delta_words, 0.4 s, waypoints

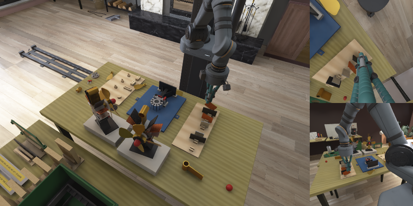R 285 674 660, 1 100 -1, 48 0 87, 6. Base. Camera 745, 1 73 69, 100 -1 0

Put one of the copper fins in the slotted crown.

R right 5 down 21 near 4 cw 2 tipleft 1 close 6 B500500500
